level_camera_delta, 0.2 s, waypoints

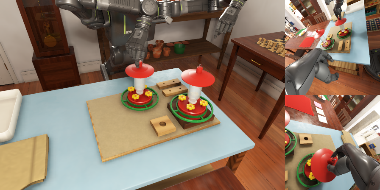R -9 393 736, -1 100 0, -39 -1 -92, 11, tips 15 30 125, 16 67 125, 7 45 63, -10 43 56, -22 42 51. L 393 353 977, -15 98 10, 55 0 83, 26, tips 15 -18 124, 15 -76 126, 6 -44 74, -10 -40 66, -21 -39 59. Base. Camera 1405, 1 61 79, 100 -1 0

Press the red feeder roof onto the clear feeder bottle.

R500500500500500500519t500485500i500513500m500500506r500499504l500499503 L500500500500500500501t500500500i500500500m500500500r500500500l500500500 B500500500
